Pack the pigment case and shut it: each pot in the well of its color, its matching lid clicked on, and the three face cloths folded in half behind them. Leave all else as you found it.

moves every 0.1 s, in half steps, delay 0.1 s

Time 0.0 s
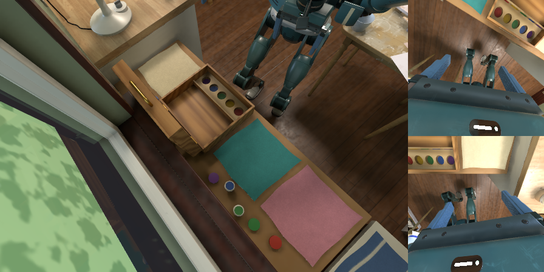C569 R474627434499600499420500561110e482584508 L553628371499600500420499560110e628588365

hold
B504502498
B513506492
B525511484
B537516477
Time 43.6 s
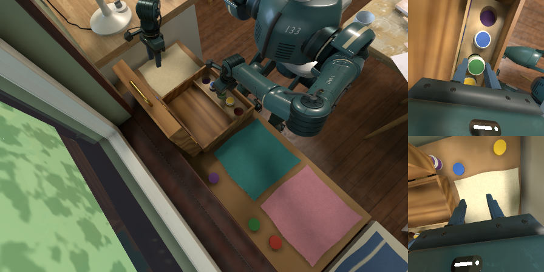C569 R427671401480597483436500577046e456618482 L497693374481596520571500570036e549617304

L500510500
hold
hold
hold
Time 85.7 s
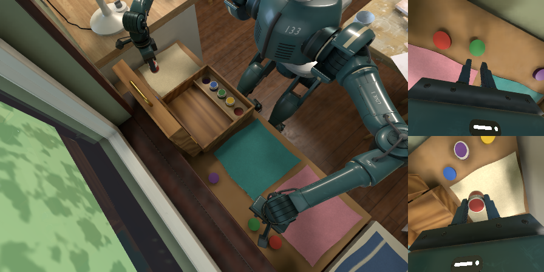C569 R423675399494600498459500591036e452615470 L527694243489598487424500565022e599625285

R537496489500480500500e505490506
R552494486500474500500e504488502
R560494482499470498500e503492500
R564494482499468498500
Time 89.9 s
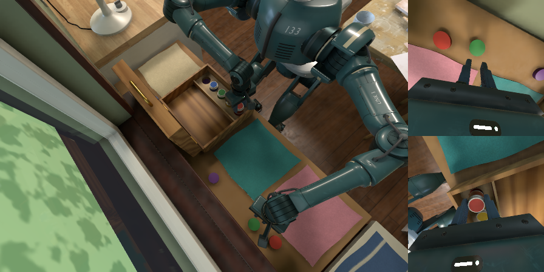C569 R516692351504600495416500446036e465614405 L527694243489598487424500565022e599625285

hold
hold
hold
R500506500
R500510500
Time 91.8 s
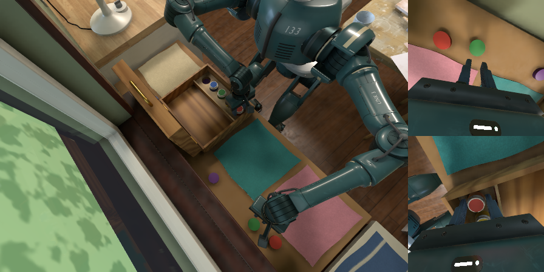C569 R516698350504600495416500446043e466616403 L527694243489598487424500565022e599625285

R500476500
R500466500
R499460498
R499456498
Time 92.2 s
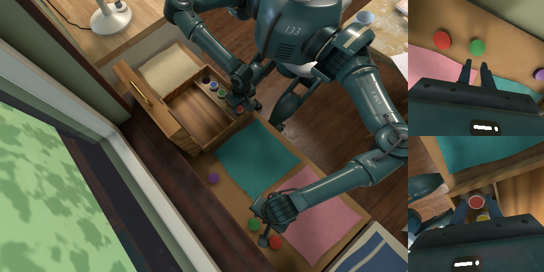C569 R516694351504600495416500446043e466614404 L527694243489598487424500565022e599625285

R500458500
R500476500
hold
R500500500
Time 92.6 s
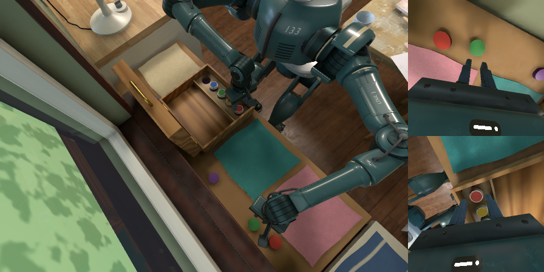C569 R516686350504600494416500446043e466611406 L527694243489598487424500565022e599625285

R500500500
R497496502500502500513
R484484509497508500500
R469468519497518500500e485476539
R455458527499526498500e480470556
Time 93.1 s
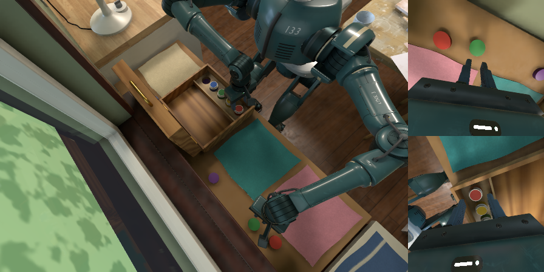C569 R515684351504600494414500449054e465610408 L527694243489598487424500565022e599625285

R447456533499530498500
R443466534500530500500
R441478532498530501500
R440490530498532501500
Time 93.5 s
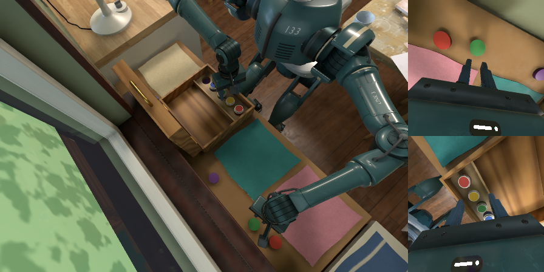C569 R504676358503600492405500468056e460605422 L527694243489598487424500565022e599625285

R437496530500532500500
R436500531500532500500e484500555
R434502532498532501500e488498557
R434502532498532501500
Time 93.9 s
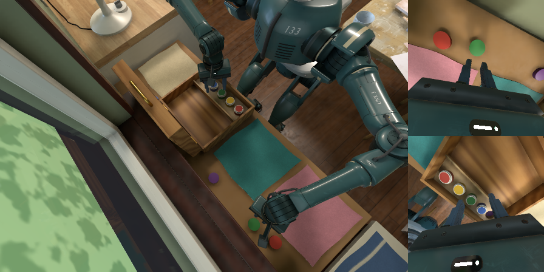C569 R490674365501600490400500491056e455604435 L527694243489598487424500565022e599625285

R434502532500532500500
R433502531501534502500
R433502531500534503500
R434502532498532501500e497506550
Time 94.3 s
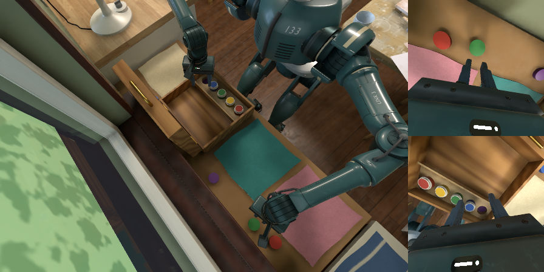C569 R476675372498599490401500516056e453606447 L527694243489598487424500565022e599625285

R434502532498532501500
R434502532498532501500
R434502532498532501500
R434502532500532500500
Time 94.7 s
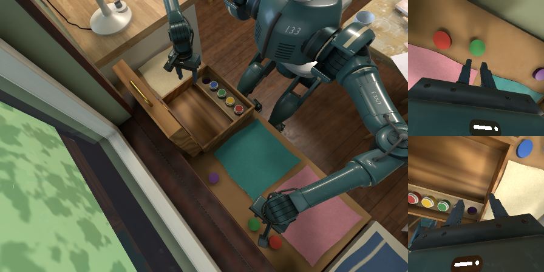C569 R462675379495599489408500540056e452608458 L527694243489598487424500565022e599625285

R434502532501532502500
R436504531500532503500e503506530
R436504528498532501500e503504528
R438506524498532501500
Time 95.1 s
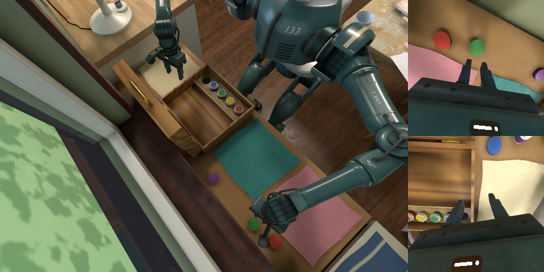C569 R447676386492599490421499561056e452611466 L527694243489598487424500565022e599625285

R439508522498532501500
R439510516498532501500
R437514513500530500500
R430520508501522502500
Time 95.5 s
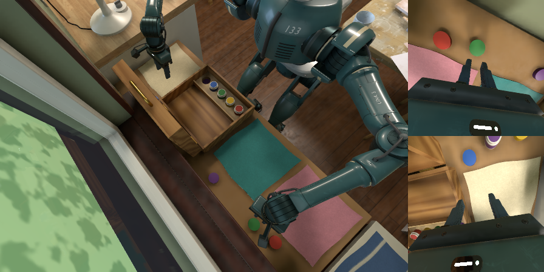C569 R434677391490599491438500578056e452613469 L527694243489598487424500565022e599625285

R424528500501516502500
R423534491498514501500
R427536483498512501500e489512456
R433536478501512502500
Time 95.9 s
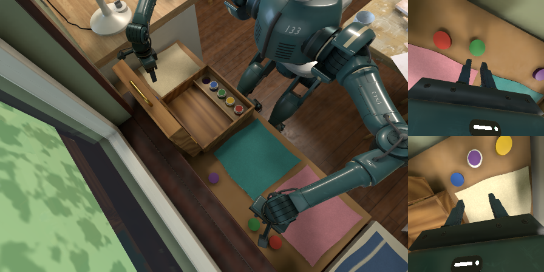C569 R418683392489599493450500587056e450617464 L527694243489598487424500565022e599625285

R442534476501510502500
R453528481498508501500
R465520487498506501500
R481510492
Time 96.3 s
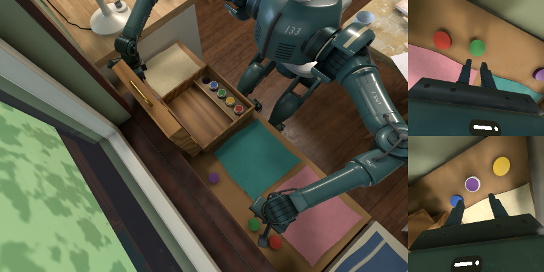C569 R405691388488599494457500590056e448620454 L527694243489598487424500565022e599625285

hold
hold
hold
R495514496
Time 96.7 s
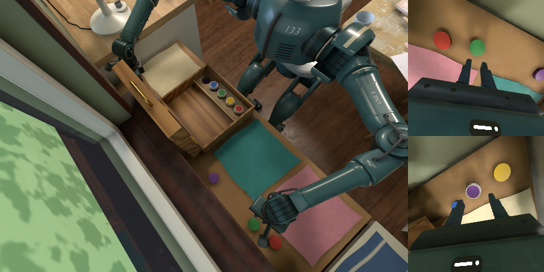C569 R402692387488599494458500591056e448622452 L527694243489598487424500565022e599625285

R491528492
R490534490
R490530490
R490526490
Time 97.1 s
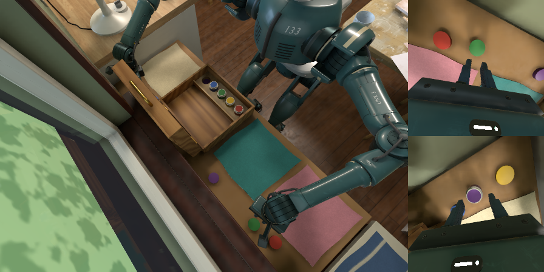C569 R401697385488599494458500591056e447624449 L527694243489598487424500565022e599625285

R492522493
R495514496
hold
hold
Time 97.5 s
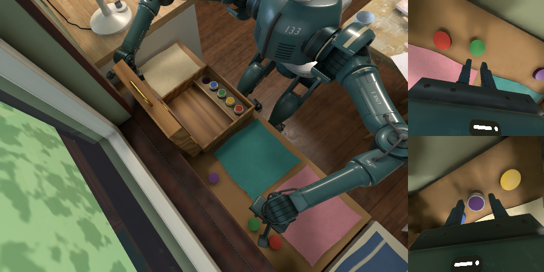C569 R399701384488599494458500591056e447627446 L527694243489598487424500565022e599625285

hold
R500500500500500500474
hold
hold
hold
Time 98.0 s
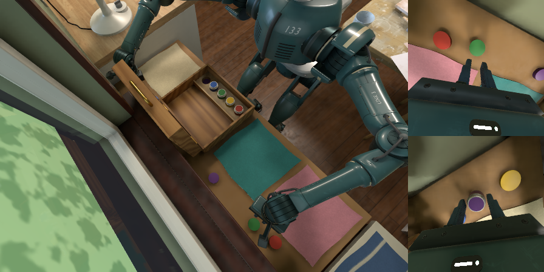C569 R399701384487599494458500591043e447627446 L527694243489598487424500565022e599625285

hold
hold
hold
R500500500500500500490
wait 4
R505478504
R510458507
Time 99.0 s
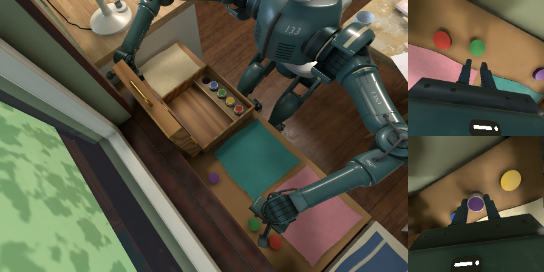C569 R399701384488599494458500591036e447627446 L527694243489598487424500565022e599625285

R514446509
R520450510500502500500
R526456511500508500500e507468522
R532462513500514500500
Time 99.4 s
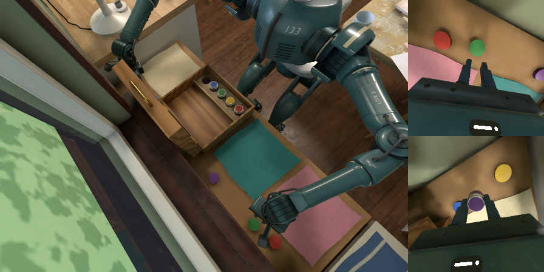C569 R403690386487599494459500591036e448622451 L527694243489598487424500565022e599625285

R546468518500524500500
R560470520502530499500
R564472522502532499500e506492538
R567472522500532500500
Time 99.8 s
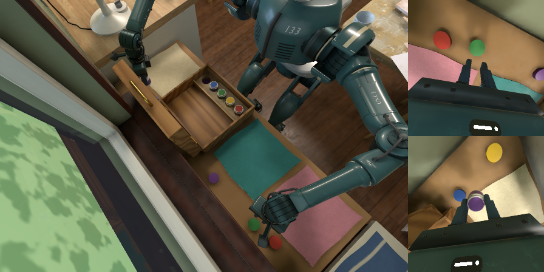C569 R414683389486599497477500597036e450616458 L527694243489598487424500565022e599625285

R567474522500532500500
R567474519500532500500
R569476518502534499500
R569480515502534499500
